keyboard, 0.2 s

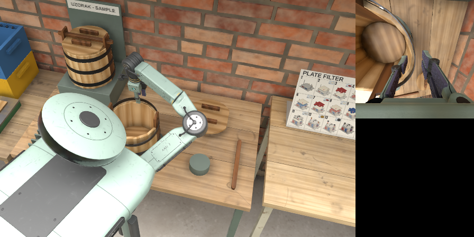R -143 1154 1147, 4 98 19, 26 -20 95, 35. Base. Camera 1423, 2 75 66, 100 -3 0

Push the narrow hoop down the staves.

> d5 r36 s14 k6 e1 j3 z2
